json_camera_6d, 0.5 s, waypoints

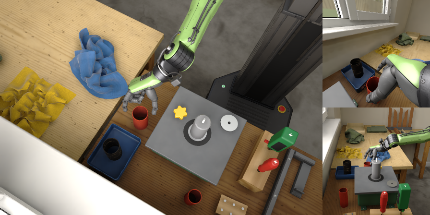R -70 7 914, -9 80 59, -99 -11 0, 53, tips 15 0 124, 15 93 125, 6 43 74, -10 40 66. Base. Camera 1775, 4 -37 -93
{"arm": {"position": [-0.070, 0.007, 0.914], "rotation": [-0.066, 0.583, -0.810, -0.994, -0.111, 0.001], "gripper": 0.053, "thumb": [0.015, 0.000, 0.124], "index": [0.015, 0.093, 0.125], "middle": [0.006, 0.043, 0.074], "ring": [-0.010, 0.040, 0.066]}, "base": [0.000, 0.000, 0.000]}

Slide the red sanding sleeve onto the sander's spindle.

{"arm": {"position": [-0.071, 0.019, 0.940], "rotation": [-0.025, 0.587, -0.809, -0.998, -0.067, -0.017], "gripper": 0.031, "thumb": [0.015, 0.018, 0.124], "index": [0.015, 0.076, 0.125], "middle": [0.006, 0.043, 0.073], "ring": [-0.010, 0.040, 0.065]}, "base": [0.000, 0.000, 0.000]}
